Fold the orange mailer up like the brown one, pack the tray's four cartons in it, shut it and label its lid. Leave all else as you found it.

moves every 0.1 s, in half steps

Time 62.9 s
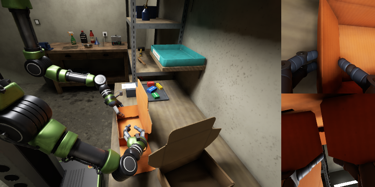C533 R489628369476520595403491478016t500483645i512516647m488516647e420559315 L471635407554584499516489402034t500526645i512474647m488475646e356565425

L509514493540472506500t500494499i500507498m500507499
L509512493536476503500i500508498m500507499
Ri500499500 L509510493532478502500t500495499i500509498m500508498
Ri500499499 L509506493520484501500t500495499
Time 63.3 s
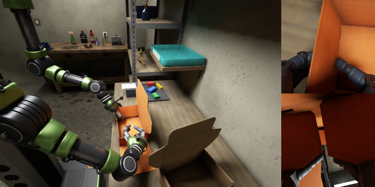C533 R489628369476520595403491478016t500483645i512517647m488516647e420559315 L472637407550582527531512406028t500521644i512476646m488476646e358565427

Lt500497500i500508499m500507499
Lt500501501i500506499m500506499
Lt500503501i500505499m500505499
L506504499t500504501i500504499m500504499
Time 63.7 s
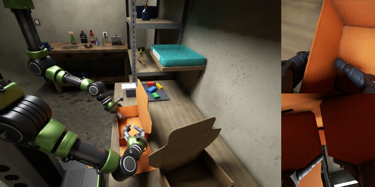C533 R489628369476520595403491478016t500483645i512516646m488516647e420559315 L472637407549581532534516407029t500521644i512475647m488475646e359565427

Lt500502501i500506499m500505499
L501506506492506499500t500492497i500514496m500514496
L498510514480514497500t500488496i500516495m500516495
L495510520475516494500t500487496m500516496
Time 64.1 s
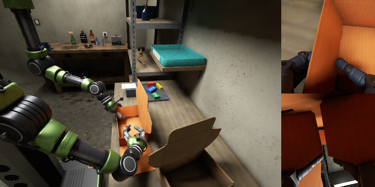C533 R489628369476520595403491478016t500483645i512516646m488516647e420559315 L472638408550582527531512406026t500522644i512479646m488479645e358565426

Rt500500501 L496510518475516494500t500486496i500514497
L496508514482510496500t500485495
L497508508490506497500t500482494
Lt500480493m500509498
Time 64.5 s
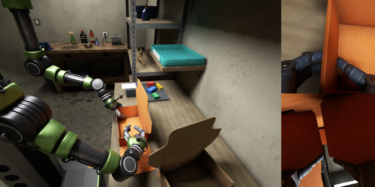C533 R489628368476520595403491478016t500483646i512516647m488516647e420559314 L471639409555583513524500403021t500522645i512485645m488484644e356565425

Rt500499499 Lt500479492i500509497
L497510504t500479491i500511496m500510497
L497514504t500478491i500512496m500512496
Rt500499500 L497514504
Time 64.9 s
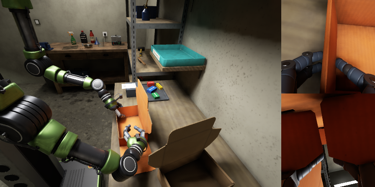C533 R489628368476520595403491478015t500484645i512516647m488516647e420559314 L471639409555582513523499403017t500519644i512485644m488485644e356565425

Lt500479491i500513496m500513496
Lt500479491i500514496m500513496
Lt500478490m500514496
Ri500499500 Lt500477489i500514495m500514495
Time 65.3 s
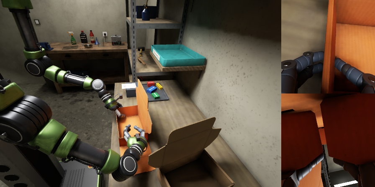C533 R489628368476520595403491478015t500483645i512516647m488516647e420559315 L471640410555582513524499403014t500517644i512487644m488486644e356565425

hold
Lt500476488i500515494m500515494
Rt500498500
Lt500475487i500516494m500516494
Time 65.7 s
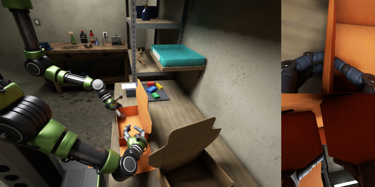C533 R489628368476520595403491478015t500483645i512516647m488516647e420559315 L471640410555582513524499403013t500517644i512487644m488487644e356565425

hold
R488506498508498501500t500504500i500496500m500495500 Lt500474486i500517493m500517493
R493484495509496495500
R495458495511494491500 Lt500473485i500518493m500518493
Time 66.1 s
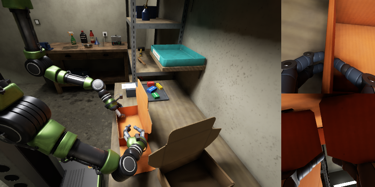C533 R489627368476520595403492477010t500485645i512513647m488513647e419560314 L472640410555582513524499403011t500516643i512487644m488487643e356565425

R496430499512496486500t500505498i500495498m500495498
R495428523502498468500t500511495i500491496m500491496 L497506504
R494446560490498442500t500513494i500489496m500489496 L501506508498504500500
R497466592480498423500t500498501i500502501m500501501 L508506517498508500500
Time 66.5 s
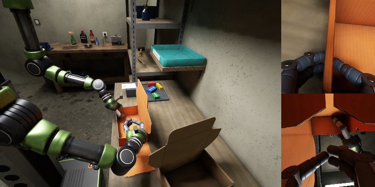C533 R488616372478524594404510475000t500495641i512505644m488505644e408563316 L472640410555583512523499403009t500515643i512488643m488489643e356565425

R499478607476500414500t500493504i500506503m500506503 L514506528498512500500
R501486609474502414500 L523504540498514500500
R501488609471504415500 L528504548500518500500
R499492609471506419500 L524504544500516500500
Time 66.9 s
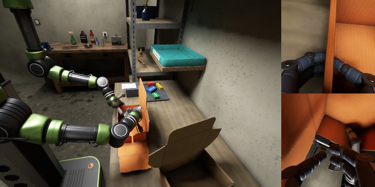C533 R489614391497546588421553469005t500488645i512511646m488510647e399565319 L475640415556583507514499401008t500515643i512489643m488490643e360565424

R499494609470506423500 L514504528
R497498609468506427500
R499500609468506429500
R498506605467506435500 Li500514495m500514495
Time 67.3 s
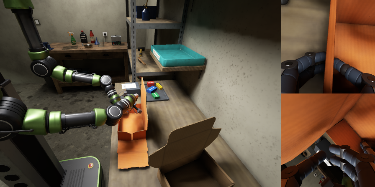C533 R490613411524558578451576458005t500488645i512511646m488511647e396565321 L477640418556583505510499400008t500515643i512490643m488490643e363565424

R499512593469504445500
R499526568475502460500
R501542536
R501550510495500491500
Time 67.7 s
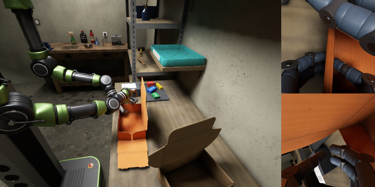C533 R490618424542561568471579447005t500488645i512511646m488511647e400564327 L477640419556583505510499400008t500515643i512490643m488490643e363565424

R501546496
R500536488 Lt500473485i500515494m500516494
R501536480m500506502
R501532480i500506502m500512504 Li500516494
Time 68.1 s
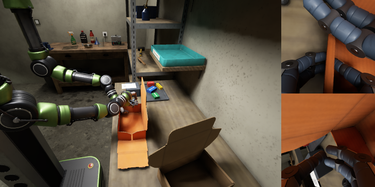C533 R490622423542560568472580447000t500488645i512504644m488499642e402563328 L477640419556583505510499401003t500511642i512491643m488491643e364565424

Ri500509503m500517505 L500504502t500476486i500516494m500517493
Ri500512505m500521507
Ri500514506m500525508
Ri500516506m500528508
Ri500518506m500530508
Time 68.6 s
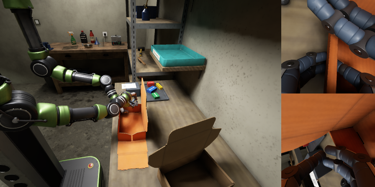C533 R490622422542560568472580447000t500488646i512503644m488498642e402563328 L477640419556583505510499400003t500512642i512492643m488491643e364565424

R504530486t500493500i500527505m500540507 Lt500487494i500508497m500508497
R505540480498502500500t500485500i500538503m500547505 Lt500500499i500501500m500501500
R505546477498504500500t500482500i500543502m500558501 Lt500501500i500499500m500499500
R502550474i500546501m500559499 Lt500502499i500497500m500497500
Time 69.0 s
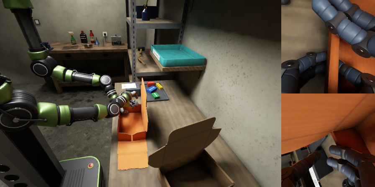C533 R491622423543559568472581448016t500475646i512512643m488505642e403563328 L477640419556583505510499401007t500515643i512491644m488491643e364565424

R502502498500500500500t500504500i500535504m500548504 L504502499t500502500i500496500m500496500
Rt500509500i500531505m500546505 Lt500508500i500488501m500489501
Ri500494502m500541507 Lt500517502i500481502m500482502
Ri500478500m500538505 Lt500519502i500480502m500479503
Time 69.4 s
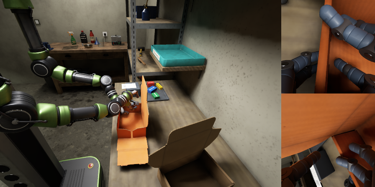C533 R492620422543559568471581448037t500479646i512544648m488521643e402564328 L477640418556583505510499401024t500522643i512480645m488482644e364565424

Ri500476499m500536505 Li500489502m500480503
Ri500484499m500535506 Lt500511502i500497501m500484502
Ri500492499m500533505 Lt500508502
Rm500531504
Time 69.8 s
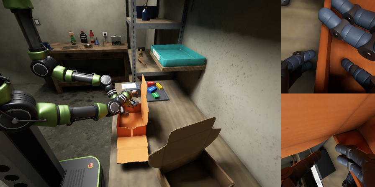C533 R492619423543559568472581448025t500480646i512521647m488523647e402563328 L477640419556583505510499401050t500532645i512469647m488462647e364565424

Rm500530503 Li500501500m500499501
R498522498m500530503 Lm500507500
Rm500529503 Lm500509500
Lm500510499
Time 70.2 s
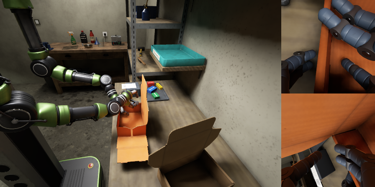C533 R492620423543559568471581448023t500480646i512520647m488521647e402563328 L477640419556582504510498401048t500533645i512470647m488467647e364565424

Rt500497500i500502500m500532503
R501516496t500489500i500510500m500542500 Lt500506502m500502500
R501510494i500510500m500543499
R499504492m500544498
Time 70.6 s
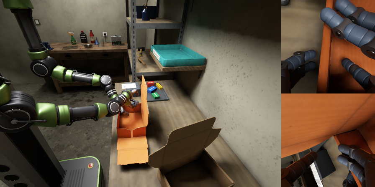C533 R492619422543559568472581448039t500471646i512528647m488526648e402563328 L477640419556583504510498401048t500535646i512470647m488470647e364565424

R499502492m500543497 Lt500504501
R495496493 Lt500500499
R493490493m500537496 Lt500495499
R487486492498500500500 L500504500500500500500t500494499
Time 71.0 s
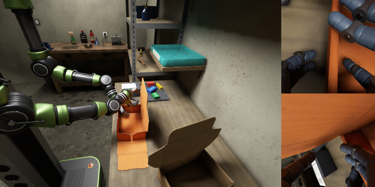C533 R492616422543559568471581448049t500469646i512530647m488541647e400564326 L477640419556583505510499401048t500535646i512470647m488470646e363565424

R484484486494498497500m500527497 Lm500501501
R483488435493492493500m500520498
R483492372489484490500m500512499
R483498330481480493500m500504500 L505502495499500506500m500500501
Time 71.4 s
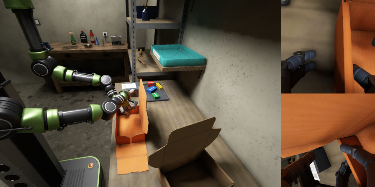C533 R490613408542561568478579443058t500469646i512530647m488559646e394565320 L477640419556583505510500401045t500532646i512470647m488470646e363565424

R482500322472482500500m500481502 L511498491502498514500
R482506326462488509500m500473501 L522494485505498525500m500500501
R481510332453494516500m500476500 L531490482507496535500
R481512334446504525500m500486499 L533486482507496537500
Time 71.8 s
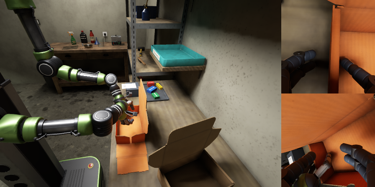C533 R487615378534577555480563425046t500469646i512530647m488534647e383565315 L481639416541591509511505401045t500532646i512470647m488470647e371565425

R483516334443516532500 L529486484505496535500
R483520330438530540500m500497500 L518490488505498525500
R483522330435542544500 Lm500500499
R484524336439556546500
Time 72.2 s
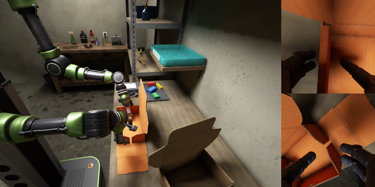C533 R484619348519596518455525414044t500469646i512530647m488530647e379565315 L484638414528595512511509401044t500532646i512470647m488470647e382564425

R487528349447566545500 L498498500
R494538370462574539500 L498498500
R499548389473576533500
R502558413484580526500
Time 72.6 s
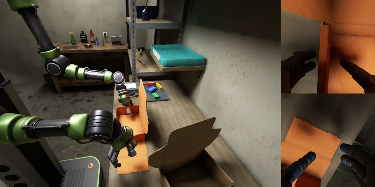C533 R482627325497600493420493440044t500469646i512530647m488530647e383565316 L484638414528595512511509401045t500532646i512470647m488470646e382564425

R503566436491580521500
R501552462494562511500
R499526480497534506500
R497506494
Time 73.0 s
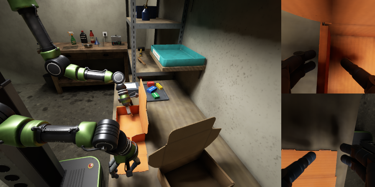C533 R483635318487599494406485470044t500469646i512530647m488530647e388565316 L484638414528595512511509401045t500532646i512470647m488470646e382564425

hold
hold
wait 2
L498498500
L496496499
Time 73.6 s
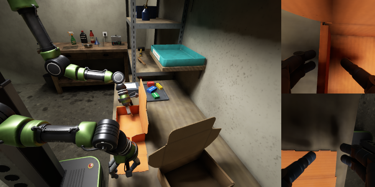C533 R483635318487599493406485470044t500469646i512530647m488530647e388565316 L484638414528595512511509401045t500532646i512470647m488470646e382564425

hold
hold
L496500501
hold
hold
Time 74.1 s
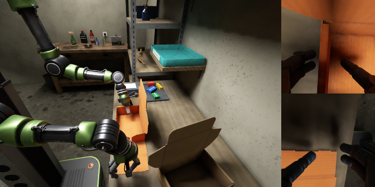C533 R483635318487599493406485470044t500469646i512530647m488530647e388565316 L484638414528595512511509401045t500532646i512470647m488470646e381564425

R499512490500494500500 L486502486500494500500
R499526482500490500500 L476506472500490500500
R498534484 L474510472
R497534494 L482512481500494498500
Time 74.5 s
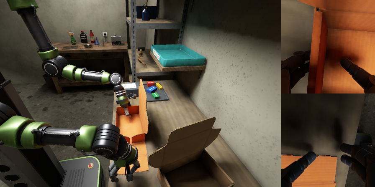C533 R483639316487599493407485466044t500469646i512530647m488530647e388565316 L481639411527595513515509402045t500532646i512470647m488470646e378565424

R498524500 L491516493
L496516497
L498514502
hold
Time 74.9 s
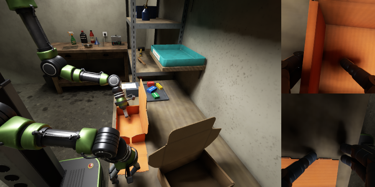C533 R483641316488599493407486466042t500471645i512530647m488530647e389565316 L480640410528595512517508402044t500530645i512469647m488469646e378565424

Rt500497501 L498512502
L498512502502500502500
Rt500496501 Li500501500m500501501
R496508501
R493508507t500495501
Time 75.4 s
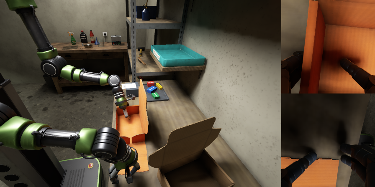C533 R483641316488599493407487466042t500471645i512530647m488530647e389565316 L480640410528595512517507402044t500530645i512469647m488469647e378565424

R492506515 Lt500502501i500502500m500502500
R492500517
R494494513t500495502
R494482511 Lt500503501m500503499
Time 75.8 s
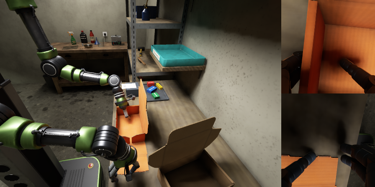C533 R482640317488599493407486467044t500469646i512530647m488530647e388565316 L480640410528595512517507402044t500529645i512469647m488469647e378565424

R496472512504498503500
R496466516506498501500 Li500503499
R496466518510498501500t500497500 Lt500504502m500504499
R495466522514500502500 Lt500505502i500504499
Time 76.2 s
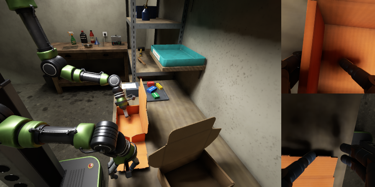C533 R482634319487599496407487466044t500469646i512530647m488530647e387565316 L480640410528595512517507402043t500529645i512468647m488468647e378565424

R494468525518500504500
R494472529520500505500 Lt500506502m500505499
R493476533523500505500t500496500 Lt500507502i500505500
R491482537527502506500 Lm500506499
